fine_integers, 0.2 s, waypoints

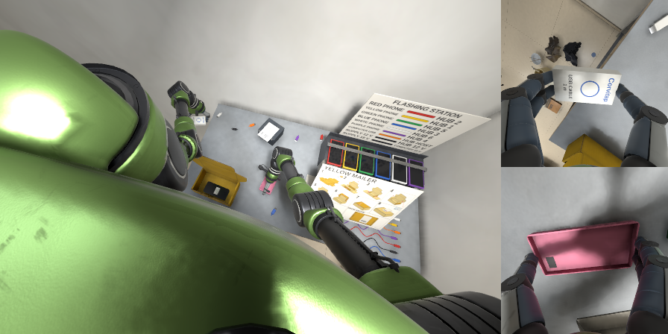R 393 80 833, 1 0 -100, 100 2 1, 126, tips 0 -78 143, 12 77 145, -12 77 144. L 471 614 944, -9 21 -97, 62 -75 -22, 84, tips 0 52 145, 12 -49 147, -12 -48 146. Base. Head 30 69. Camera 83 32 1815, 31 18 -93, 50 -86 0
39293,8029,83296,21998,22383,117,12610,0,-7836,14275,1152,7693,14451,-1151,7749,14410,47111,61367,94416,-27437,-9756,230,8368,0,5220,14543,1151,-4875,14668,-1152,-4839,14645,0,0,0,5265,11988

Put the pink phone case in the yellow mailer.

39291,7955,83386,21999,22381,120,12364,0,-6454,14754,1152,6573,14861,-1152,6695,14793,47096,61350,94433,-27436,-9756,229,6874,0,3468,14531,1151,-3531,14658,-1152,-3296,14616,8,4,-2,5252,11979
